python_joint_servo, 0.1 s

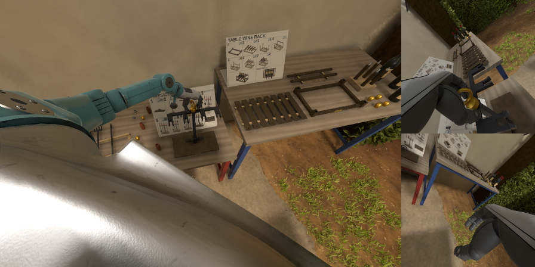R joints -63 37 8 104 18 -7 20, 100 -419 931, -1 0 -100, 100 -1 -1, 50, tips 15 14 125, 21 80 125, 4 79 125. L joints 28 42 -37 63 77 -40 -39, 498 356 988, 1 -2 -100, -86 51 -2, 40, tips 15 -19 124, 21 -74 125, 4 -75 125. Torso joints 577. Base. Head 33 59. Camera 71 37 1619, 44 28 -85, 54 -84 0
right.servo_j([-1.096, 0.646, 0.145, 1.818, 0.312, -0.117, 0.356])
right.gripper.move(0.050)
right.move_thumb(0.015, 0.014, 0.125)
right.move_index(0.021, 0.080, 0.125)
right.move_middle(0.004, 0.079, 0.125)
left.servo_j([0.483, 0.735, -0.649, 1.101, 1.338, -0.697, -0.678])
left.gripper.move(0.040)
left.move_thumb(0.015, -0.019, 0.124)
left.move_index(0.021, -0.074, 0.125)
left.move_middle(0.004, -0.075, 0.125)
torso.move(0.577)
base.move(0.000, 0.000, 0.000)
head.move(0.572, 1.024)

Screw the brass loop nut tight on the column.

right.move_index(0.021, 0.080, 0.126)
right.move_middle(0.004, 0.080, 0.125)
left.servo_j([0.491, 0.752, -0.656, 1.136, 1.311, -0.714, -0.630])
left.gripper.move(0.047)
left.move_thumb(0.015, -0.014, 0.124)
left.move_index(0.021, -0.079, 0.125)
left.move_middle(0.004, -0.080, 0.125)
